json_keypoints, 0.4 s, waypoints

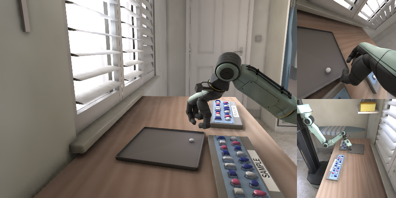R 605 38 45, 0 -1 -100, 64 -77 0, 12, tips 22 34 129, 23 79 130, 8 52 89, -13 48 79. Base. Camera 534 831 333, 31 -93 -22, -95 -31 -3
{"arm": {"points": [605.1, 39.2, 164.8, 594.6, 50.5, 44.7, 614.9, 25.9, 44.8], "thumb": [22.1, 34.3, 129.0], "index": [23.2, 78.5, 130.4], "middle": [7.8, 52.2, 89.4], "ring": [-13.4, 48.4, 79.4]}, "base": [0.0, 0.0, 0.000]}

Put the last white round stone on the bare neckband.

{"arm": {"points": [616.1, 86.3, 141.5, 605.2, 97.6, 21.4, 628.2, 75.0, 21.6], "thumb": [22.0, 34.2, 129.0], "index": [22.8, 78.5, 130.3], "middle": [8.0, 52.3, 89.5], "ring": [-13.4, 48.5, 79.2]}, "base": [0.1, 0.0, 0.000]}
